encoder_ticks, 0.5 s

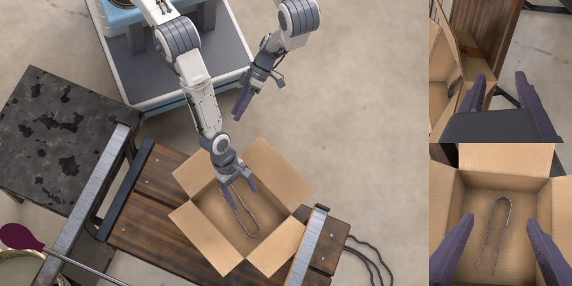R joints -7 65 79 77 8 92, 918 -71 173, 53 21 -82, 36 -93 0, 66. L joints -2 74 127 -42 -66 -80, 645 23 101, 46 -63 -63, -71 16 -68, 36. Torso joints 601. Camera 1232 -369 1802, -29 16 -94, 37 93 5
1967,2787,2949,2922,2140,3093,66,2023,2889,3497,1572,1298,1143,36,601

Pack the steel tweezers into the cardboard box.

done
